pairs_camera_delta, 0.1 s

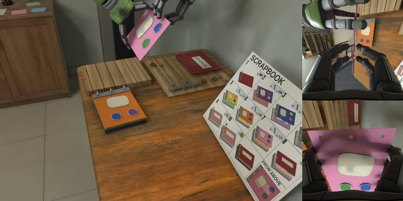R -25 -273 974, 70 42 58, 65 -72 -26, 126, tips 18 -88 137, 18 84 139, -18 84 139, -18 -88 137. L 37 -286 878, -67 70 25, 68 44 59, 15, tips 18 16 147, 18 -15 146, -18 -16 146, -18 16 146. Base. Camera 654, 0 -81 -59

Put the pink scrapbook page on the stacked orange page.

R: position x=-7 y=+7 z=+2 thumb thumb_x=+0 thumb_y=+27 thumb_z=+10 index index_x=+0 index_y=-44 index_z=+11 middle middle_x=+0 middle_y=-40 middle_z=+11 ring ring_x=+0 ring_y=+48 ring_z=+13 | L: position x=+0 y=+0 z=+0 grip=+1 index index_x=+0 index_y=+0 index_z=+0 middle middle_x=+0 middle_y=+0 middle_z=+0 ring ring_x=+0 ring_y=+1 ring_z=-1 | base forward=+0 left=+0 turn_left=+0.0
